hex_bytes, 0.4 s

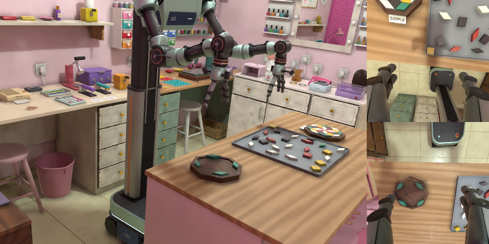R 165 388 1390, 0 100 0, 61 0 79, 126, tips 0 -75 146, 12 74 147, -12 74 147. L 521 426 1812, 0 100 0, -62 0 -79, 126, tips 0 72 146, 12 -71 147, -12 -71 147. Base. Camera 629, 3 33 94, 100 -8 0

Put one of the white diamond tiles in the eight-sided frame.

800800800800800800000800800800800800800800800800699723BB67F78149304398007868058008B18058008B1805800800800
